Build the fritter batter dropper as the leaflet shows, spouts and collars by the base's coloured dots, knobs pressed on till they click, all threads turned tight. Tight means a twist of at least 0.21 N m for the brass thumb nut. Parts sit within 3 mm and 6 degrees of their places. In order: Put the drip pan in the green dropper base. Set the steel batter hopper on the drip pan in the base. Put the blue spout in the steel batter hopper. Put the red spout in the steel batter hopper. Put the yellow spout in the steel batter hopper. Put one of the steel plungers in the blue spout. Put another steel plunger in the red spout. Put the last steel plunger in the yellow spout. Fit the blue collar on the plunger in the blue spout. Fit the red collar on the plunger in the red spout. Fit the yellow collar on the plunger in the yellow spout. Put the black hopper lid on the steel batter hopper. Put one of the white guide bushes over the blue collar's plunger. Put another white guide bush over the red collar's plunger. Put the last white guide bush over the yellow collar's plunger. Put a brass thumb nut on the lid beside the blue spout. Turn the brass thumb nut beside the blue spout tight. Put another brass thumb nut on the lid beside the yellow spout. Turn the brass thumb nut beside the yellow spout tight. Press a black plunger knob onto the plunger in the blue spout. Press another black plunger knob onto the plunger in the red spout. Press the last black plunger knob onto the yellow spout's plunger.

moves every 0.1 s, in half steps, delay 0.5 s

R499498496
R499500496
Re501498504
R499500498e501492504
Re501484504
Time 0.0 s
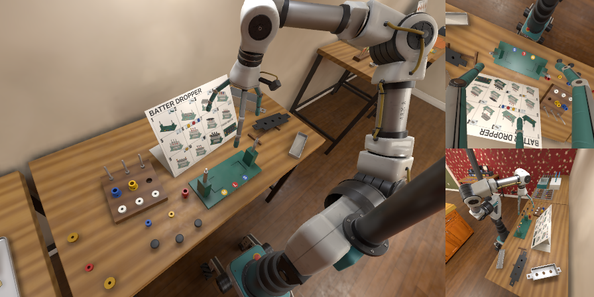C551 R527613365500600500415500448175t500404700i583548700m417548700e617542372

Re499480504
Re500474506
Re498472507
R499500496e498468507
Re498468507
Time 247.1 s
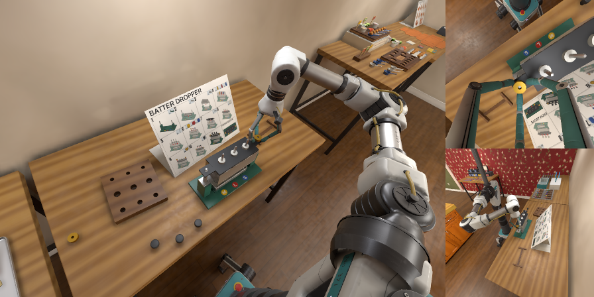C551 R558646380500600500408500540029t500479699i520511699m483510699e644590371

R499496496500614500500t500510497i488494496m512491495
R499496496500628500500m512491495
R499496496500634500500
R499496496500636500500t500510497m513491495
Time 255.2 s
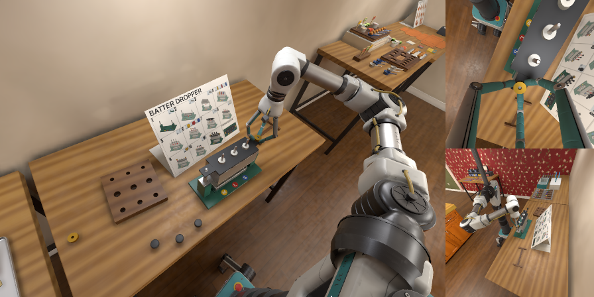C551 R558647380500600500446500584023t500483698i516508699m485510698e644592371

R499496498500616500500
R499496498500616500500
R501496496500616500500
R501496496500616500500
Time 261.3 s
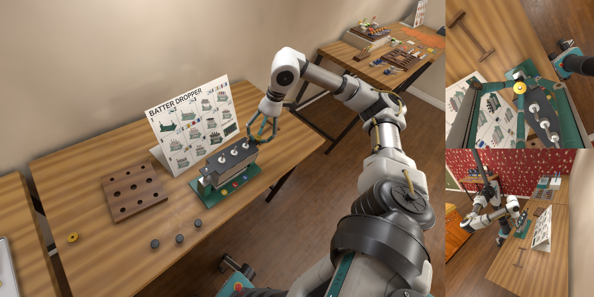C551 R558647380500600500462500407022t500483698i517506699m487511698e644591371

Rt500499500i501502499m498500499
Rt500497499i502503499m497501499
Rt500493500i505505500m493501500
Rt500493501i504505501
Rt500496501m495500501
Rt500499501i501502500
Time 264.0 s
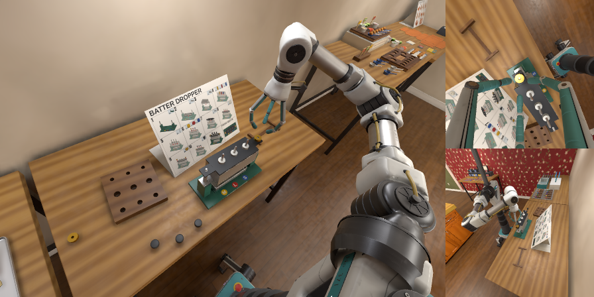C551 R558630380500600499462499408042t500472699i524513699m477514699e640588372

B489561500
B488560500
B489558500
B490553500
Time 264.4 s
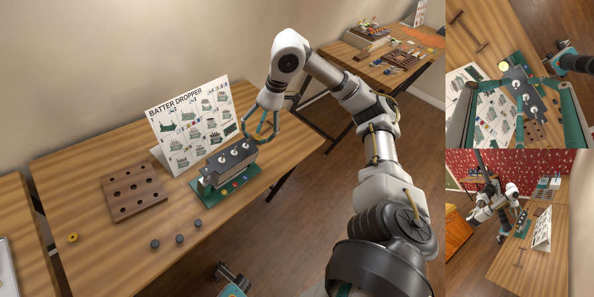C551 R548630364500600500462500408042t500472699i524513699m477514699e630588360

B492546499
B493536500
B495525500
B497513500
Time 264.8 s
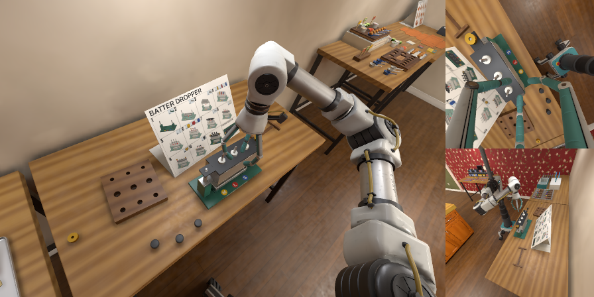C551 R532629340500600500462500408042t500472699i524513699m477514699e616588336

hold
hold
hold
hold
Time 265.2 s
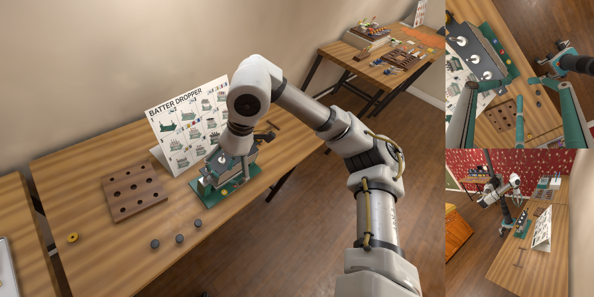C551 R522629323500600500462500408042t500472699i524513699m477514699e606588317

hold
hold
hold
hold
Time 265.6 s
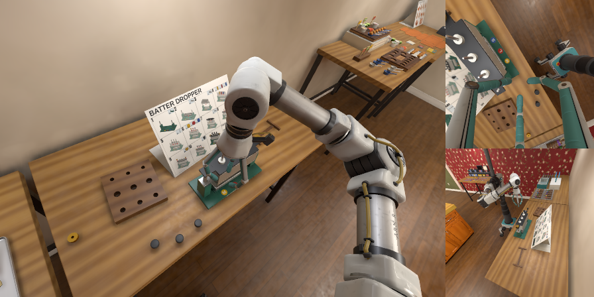C551 R522630323500600500461500408042t500472699i524513699m477514699e606588314

hold
hold
R477498492500488500500
R450502484500472500500
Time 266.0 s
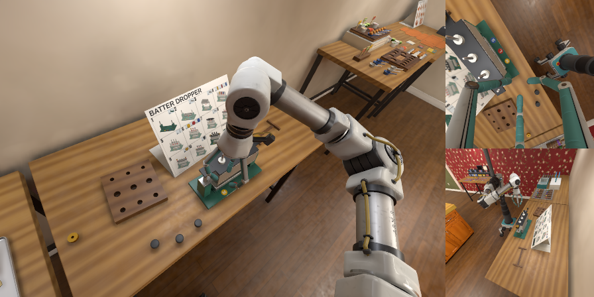C551 R522630323500600500461500408042t500472699i524513699m477514699e605588315

R410518474500452500500
R384534468500436500500
R366548463500426500500
R362554462502422499500
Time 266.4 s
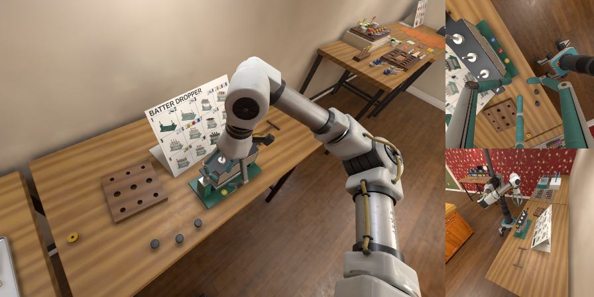C551 R521630322500600500462500408042t500472699i524513699m477514699e604588315

R361556460501422502500
R363558460501424502500e382520508
R364560461501424502500
R364560463501424502500
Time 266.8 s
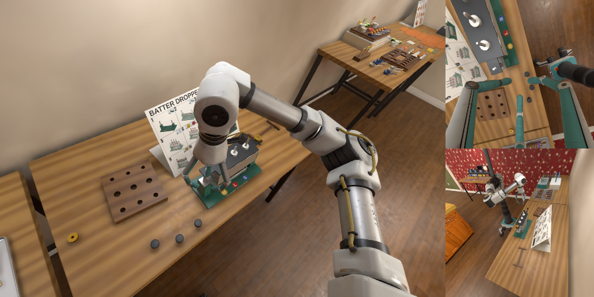C551 R505634318500600499493499400042t500472699i524513699m477514699e591589319

R364562463501424502500
R364564463501424504500
R366564461501422504500
R366564463501422504500
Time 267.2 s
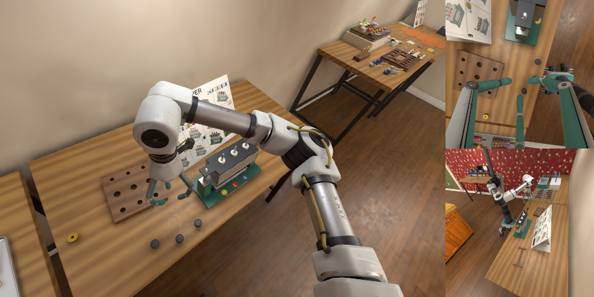C551 R480645312501600499541499409042t500472699i524513699m477514699e567593323

R366564463502424501500
R366564463502424501500
R366566463501424502500
R369564464501426504500
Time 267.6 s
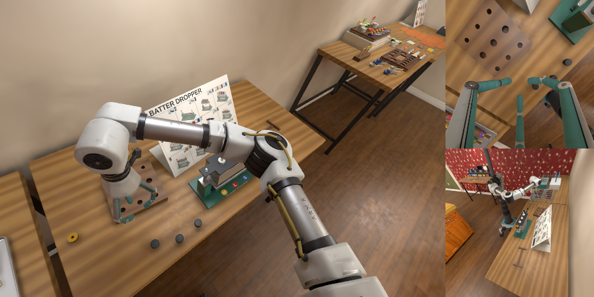C551 R454657305501600499579499438042t500472699i524513699m477514699e543597320

R385558470501436504500
R405550475501446504500
R435536482501462502500
R462522487502476501500
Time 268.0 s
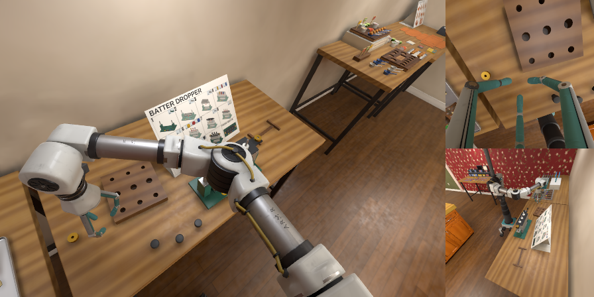C551 R430669299501600500598499483042t500472699i524513699m477514699e520601311

R482510494
R491504496501494504500
R496500499501498502500
R499498498
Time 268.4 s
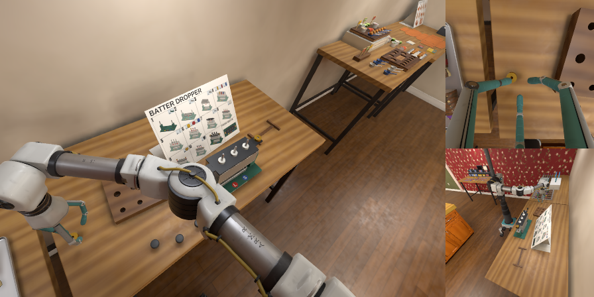C551 R409680293501600499598499522042t500472699i524513699m477514699e500604296

hold
hold
R501498498
hold
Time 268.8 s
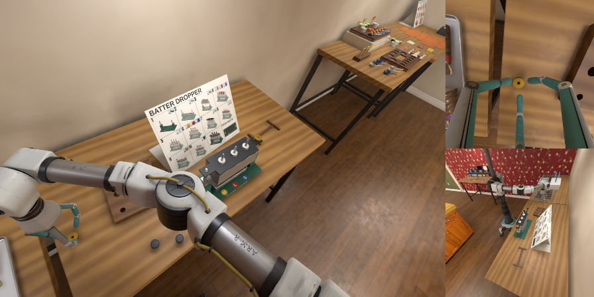C551 R405683292500600500595500530042t500472699i524513699m477514699e495605291

hold
R500514494
R500530492
R500540492
R500536494501500502500
R501522496
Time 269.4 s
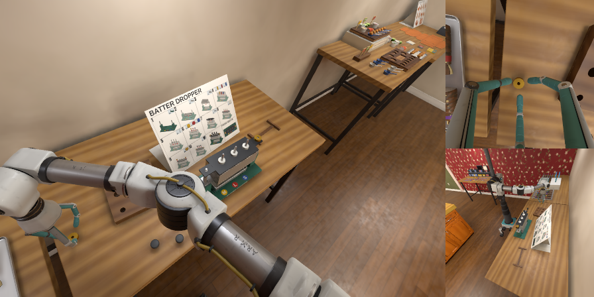C551 R405683293500600500595500530042t500472699i524513699m477514699e495605291

hold
hold
hold
Rt500506500i495498500m504497500
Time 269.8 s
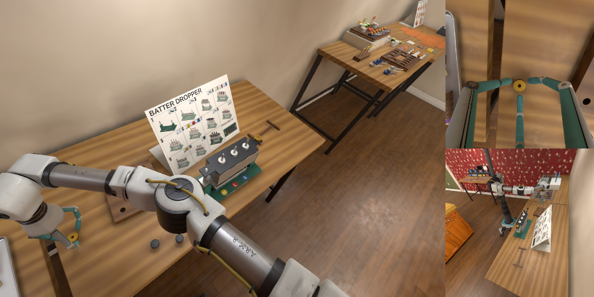C551 R405688292500600500595500530042t500472699i524513699m477514699e494607290

R501498498t500511500i491495500m509495500
Rt500504499i495498499m505497499
Rt500501500i499500500m501500500
Rt500503500i498499500m502499500
Rt500508499i492495498m508495498
Rt500511497i487492496m513492496
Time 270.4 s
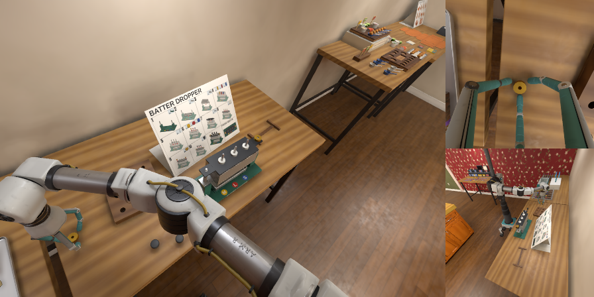C551 R405690292500600500595500530040t500474700i523513699m477513699e495609290

Rt500511496i486492495m514492495
R503486497500498500500
R508468500500496500500m513492495
R527448509500484500500t500509497m513491495
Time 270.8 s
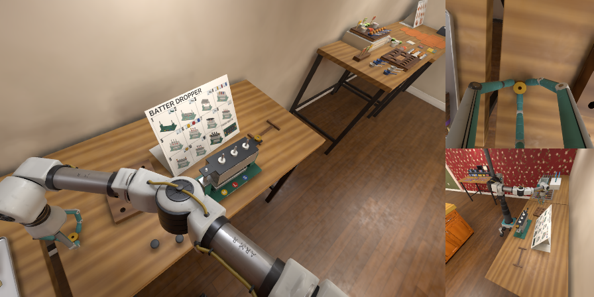C551 R405690292500600500595500530028t500480699i518511699m482511699e495609290

R558436524500466500500
R589430539500448500500
R612426549500434500500
R624426554499426498500
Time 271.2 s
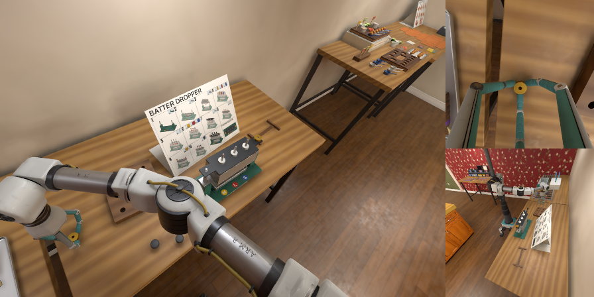C551 R405690292500600500595500530024t500483699i516510699m484510699e495609290

R628428555499422498500
R626428556499422498500
R628430555499422498500
R628432555499422498500
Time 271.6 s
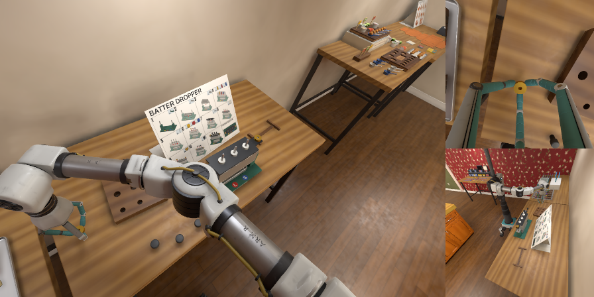C551 R414680296499600500588500547024t500482699i516510699m484510699e504604300

R629432557501422498500
R629434557501420498500
R629434557501420498500
R631436557499420498500
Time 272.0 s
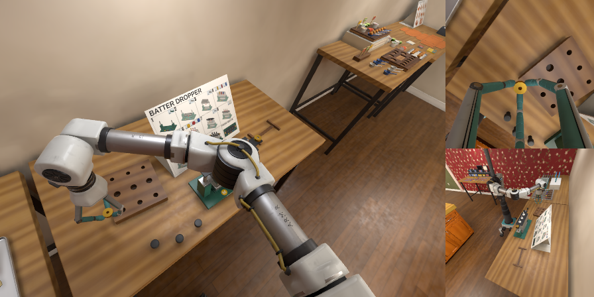C551 R437667307499600500556500583024t500482699i516510699m484510699e527599315

R631436557499420498500
R631436557499420498500m514493495
R631438557501420498500
R621444553501426498500
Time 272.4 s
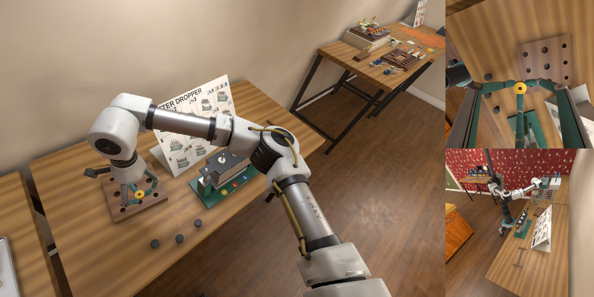C551 R460655318499600501510499599024t500482699i516510699m484510699e550593322

R607452546501434498500
R581464534499448498500
R554476523499464498500
R530486511499480498500
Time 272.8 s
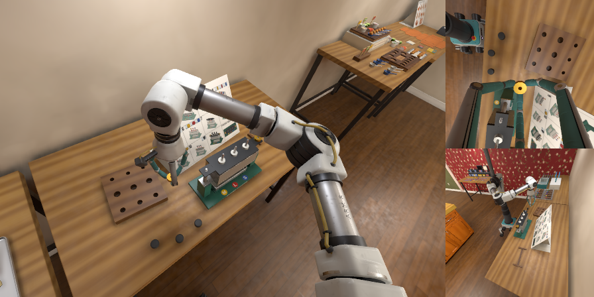C551 R484644329499600500460500592024t500483699i516510699m484510699e572590323

R513492503501490498500
R506496500
hold
hold
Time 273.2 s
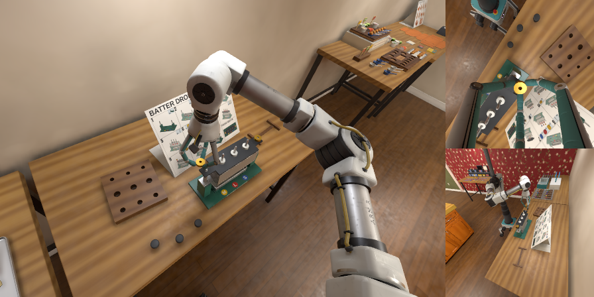C551 R505635339499600500426499567024t500483699i516510699m484510699e589587320

hold
hold
R499496496500498500500t500509498m513491495
hold
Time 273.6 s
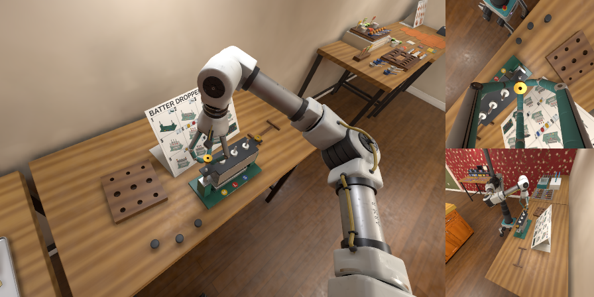C551 R509634341500600500420500560024t500483699i516510699m484510699e591587319

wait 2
R499520490
R498542486500502500500
R499552488
R500542492
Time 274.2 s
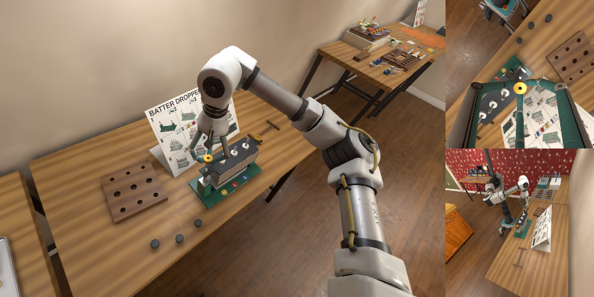C551 R509634341500600500420500559024t500482699i516510699m484510699e591587319

R498528494
R501514496
R499508496
hold
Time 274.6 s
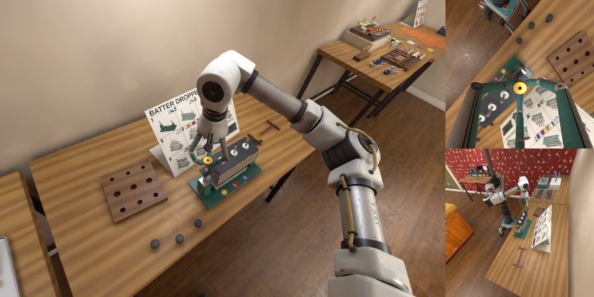C551 R509637340500600500420500560024t500482699i516510699m484510699e592588319

R501502496
hold
hold
hold
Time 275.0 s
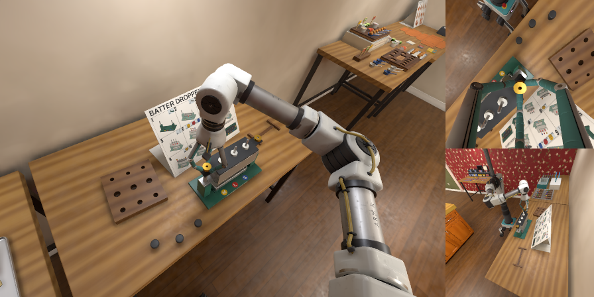C551 R509644339500600500420500560024t500482699i516510699m484510699e593590319

R499498498500548500500t500511496i485491494m515492494
R499500498500598500500i484490494m517491494e506498498
R499502496500630500500t500512497i483490494
R501502496500638500500m516490494
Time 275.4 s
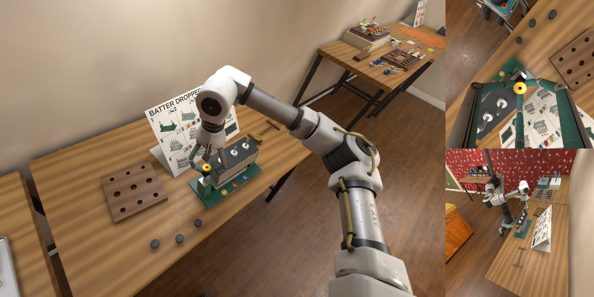C551 R509645339500600500420500560024t500482699i516510699m484510699e594591319

R501500496501640502500t500512497
R501498498501640502500i482492493m515489494
R501498498500640500500e506498498
R501498498500640500500
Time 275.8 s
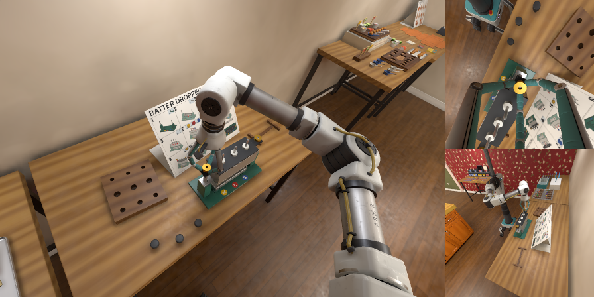C551 R509646339500600500447500585024t500482699i517509699m485510699e594591319

R501498498500640500500
R501498498500640500500
R501498498500640500500
R501498498500640500500i482493494m515490494e504498499
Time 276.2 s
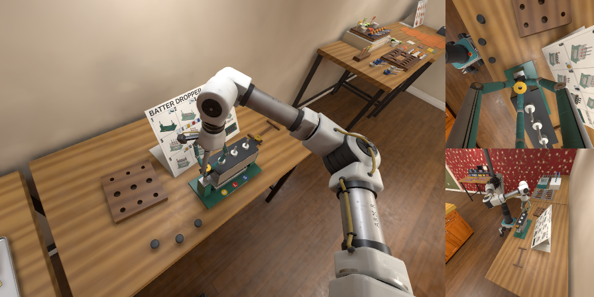C551 R508646339499600500532500595024t500482699i517509699m485510699e594591319

R501498498500640500500
R501498498500640500500
R501500498500640500500
R501498498500640500500
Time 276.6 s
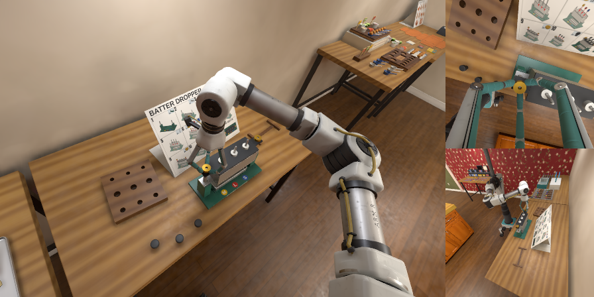C551 R508646339500600500593500536024t500482699i517508699m485509699e594591319

R503498495500640500500e504498499
R503498495498640501500
R501498496498640501500
R501498496498640501500
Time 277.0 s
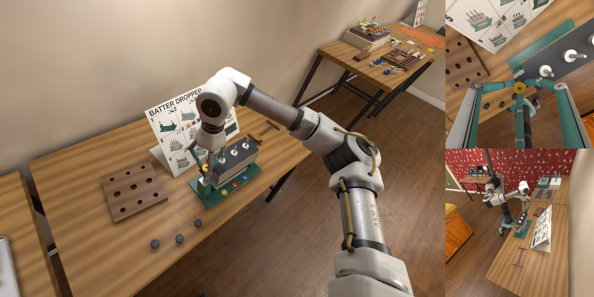C551 R508646339500600500587500451023t500482699i516509698m484509699e594590319

R501498496500640500500
R501498496500640500500e504498499
R501498496500640500500
R501498498498642501500t500513496i485492495
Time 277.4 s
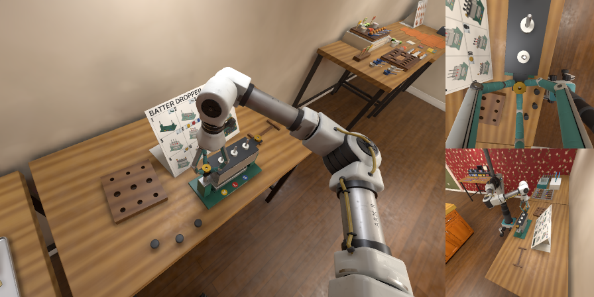C551 R508646339499600500517500401024t500482699i515509698m484509699e594590319

R501498498498642501500
R501498496498632501500
R501498496500590500500t500512496i484490494m517489493
R501498496500544500500
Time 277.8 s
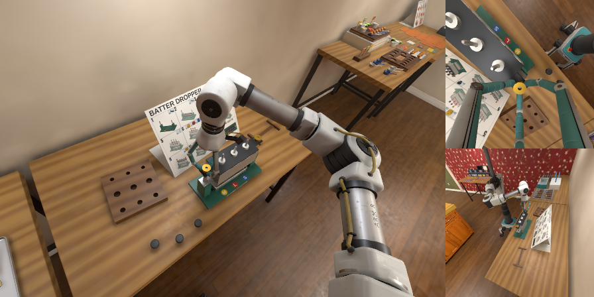C551 R508646339500600500435500424024t500482699i515510698m484509699e594591319

hold
hold
hold
R499498496500496500500t500508498i487493496m512492496
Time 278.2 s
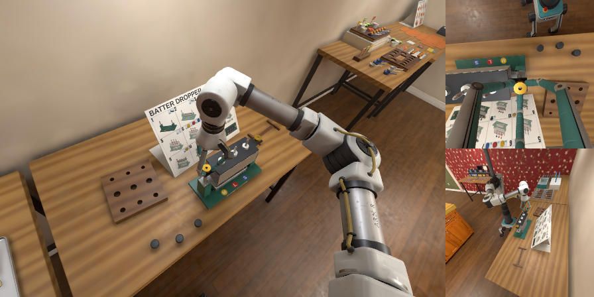C551 R509646339500600500400500499024t500483699i516510699m484510699e594591319

R499496496500490500500t500503499i496498499m504497499
R499496496500476500500t500499500i501500500m499500500
R499496498502458499500t500499500i501500500m499501500e504494499
R499496498502424499500t500499500i502500500m499501500
R499494498502392499500t500498500i502501500m499502500
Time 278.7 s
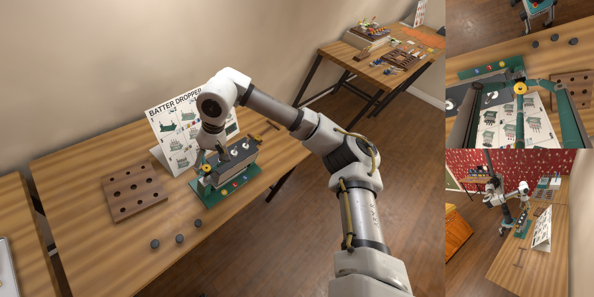C551 R509646339500600500400500510023t500483699i516510699m484510699e594591319

R499496496500370500500t500494500i505502500m496503500
R499496496500364500500t500494500i504502500m496502500
R499498496500362500500
R501496496502362499500e504496499
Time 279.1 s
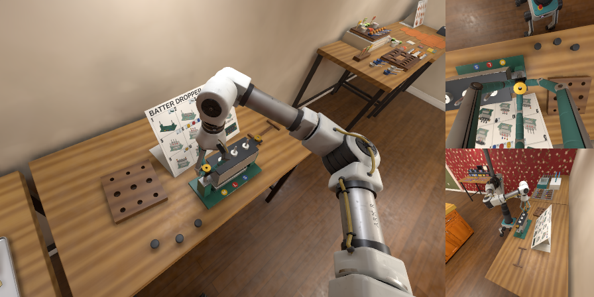C551 R509646339500600500400500496027t500481699i517511699m482510699e594591319

R501496498502362499500t500499500m499500500
R499496498502362499500
R499498496500362500500
R499498496500362500500
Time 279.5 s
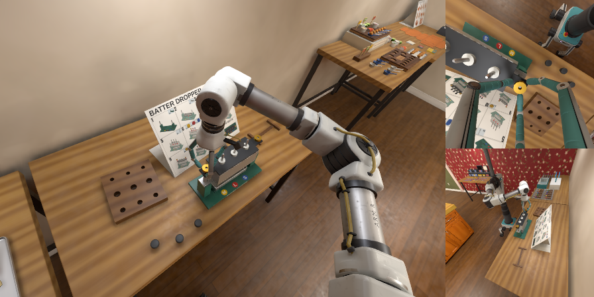C551 R508646340500600500429500429037t500475699i522513699m479513699e594590319

R501498496502362499500
R501498498502362499500
R501496496502362499500e504494499
R499496496500362500500
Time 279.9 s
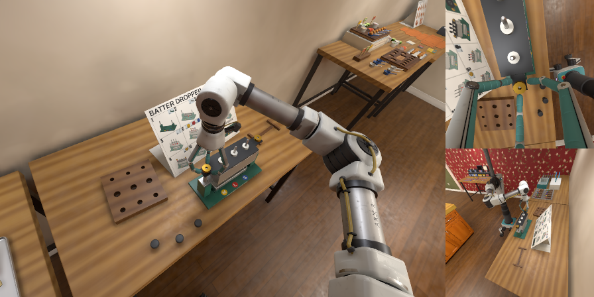C551 R508646340500600500508500400040t500474699i522513699m477513699e594590319

R499496496500362500500
R499498498500362500500
R499498498502362499500
R501498498502362499500
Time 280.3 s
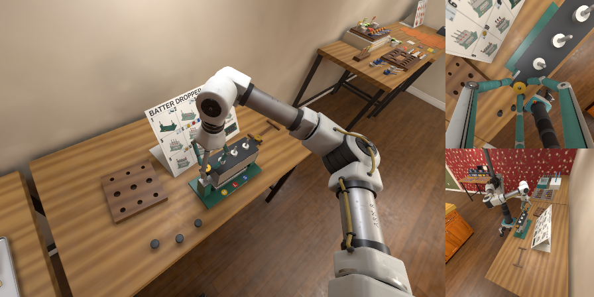C551 R508646340500600500582500442040t500473699i522513699m477513699e594591319

R501496496500362500500
R501496496500362500500e506496498
R499496496500362500500
R499498496502362499500
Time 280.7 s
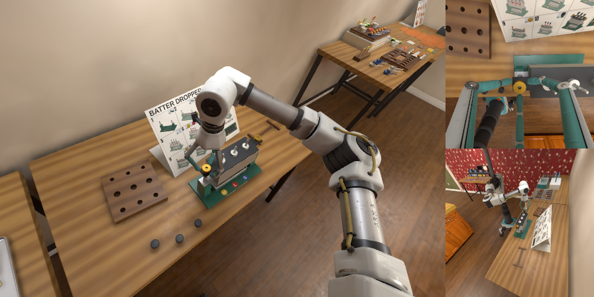C551 R508646339500600500597500525040t500473699i522513699m477513699e594590319

R499498496502362499500
R501498498500362500500
R501496498500362500500
R501496498500370500500
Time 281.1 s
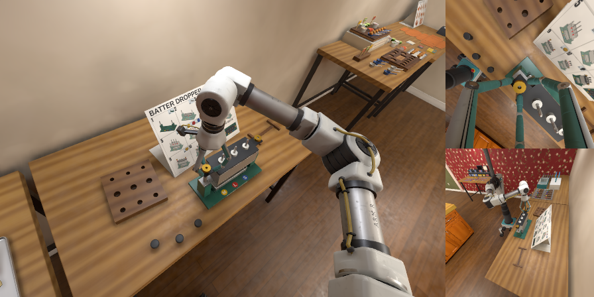C551 R508646340500600500543500590040t500473699i522513699m477513699e594590319

R499498496502410499500
R499498496
hold
R499496496500498500500
